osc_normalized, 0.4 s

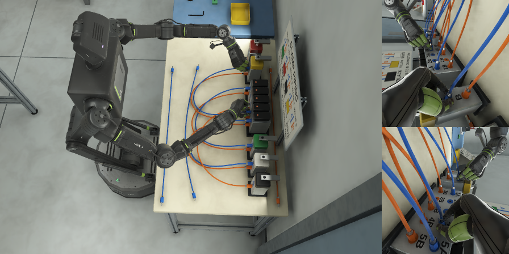R 673 -8 107, 79 9 -61, -10 99 1, 0, tips 21 37 124, 16 58 124, 7 45 63, -11 43 56, -22 42 51. L 672 247 105, 72 -2 -69, 2 100 0, 1, tips 17 -35 124, 16 -57 125, 7 -45 63, -10 -43 56, -22 -42 51. Base. Camera 449 -786 1607, -3 42 -91, 100 4 -1

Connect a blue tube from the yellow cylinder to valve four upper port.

[-0.025, 0.009, 0.002, 0.000, 0.000, 0.000, 1.00, -0.003, -0.008, 0.005, 0.000, 0.000, 0.000, 0.000, 0.000, 0.000, 0.000, 0.000, 0.000, 0.000, 0.000, 0.000, -0.022, -0.003, -0.001, 0.000, 0.000, 0.000, 1.00, -0.002, 0.003, 0.000, -0.003, 0.008, -0.002, 0.000, 0.000, 0.000, 0.000, 0.000, 0.000, 0.000, 0.000, 0.000, 0.002, 0.000, 0.000]
